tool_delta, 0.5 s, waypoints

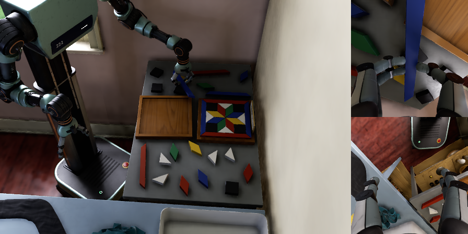R -445 1232 927, 0 100 0, 57 0 82, 126, tips 0 -75 146, 12 74 147, -12 74 147. L 26 1344 1407, 0 100 0, -91 0 -42, 19, tips 0 21 129, 12 -15 130, -12 -15 130. Base. Camera 1402, -1 75 66, 100 1 0

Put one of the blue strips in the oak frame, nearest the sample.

R500500500500500500500 L519523503500500516485t500494498i500504498m500504498 B500500500
